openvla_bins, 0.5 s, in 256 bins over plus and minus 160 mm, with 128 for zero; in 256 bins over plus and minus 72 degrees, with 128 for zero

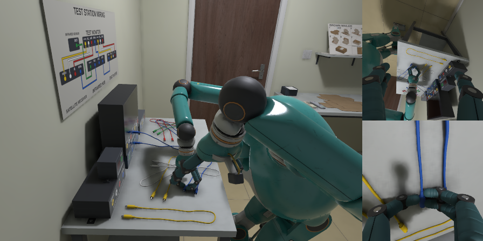R 21 277 929, 1 99 16, 92 5 -39, 6, tips 0 -13 128, 12 9 130, -12 10 131. L 58 126 522, -15 67 73, -96 6 -26, 126, tips 0 75 145, 12 -74 147, -12 -74 147. Base. Camera 613, 4 -92 -38

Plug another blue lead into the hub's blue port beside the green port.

129 109 120 128 128 128 0 128 130 128 128 126 127 128 126 127 128 128 128 128 128 128 255 128 128 128 128 128 128 128 128 128 128 128 128
